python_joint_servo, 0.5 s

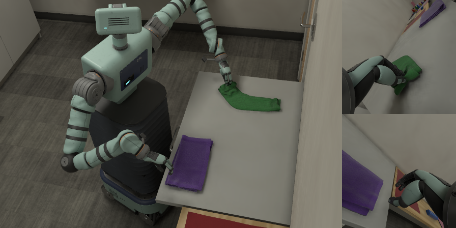R joints 16 50 -3 132 57 -82 52, 483 -268 900, 29 6 -95, 94 19 30, 31, tips 13 18 105, 18 61 105, 3 61 105. L joints -35 93 2 122 64 2 8, 366 377 813, 25 -15 -96, -84 46 -29, 0, tips 13 -34 105, 18 -43 106, 3 -40 105. Torso joints 202. Base. Camera 1234 -985 2320, -47 50 -73, 79 61 -10
right.servo_j([0.274, 0.871, -0.050, 2.300, 1.003, -1.434, 0.908])
right.gripper.move(0.031)
right.move_thumb(0.013, 0.018, 0.105)
right.move_index(0.018, 0.061, 0.105)
right.move_middle(0.003, 0.061, 0.105)
left.servo_j([-0.603, 1.630, 0.044, 2.133, 1.117, 0.032, 0.132])
left.gripper.move(0.000)
left.move_thumb(0.013, -0.034, 0.105)
left.move_index(0.018, -0.043, 0.106)
left.move_middle(0.003, -0.040, 0.105)
torso.move(0.202)
base.move(0.000, 0.000, 0.000)

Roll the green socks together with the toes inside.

right.servo_j([0.273, 0.873, -0.052, 2.300, 1.001, -1.431, 0.908])
right.gripper.move(0.030)
left.servo_j([0.163, 1.595, -0.287, 2.160, 1.475, -0.984, 0.720])
left.move_thumb(0.017, -0.068, 0.086)
left.move_index(0.015, -0.021, 0.094)
left.move_middle(0.004, -0.029, 0.098)
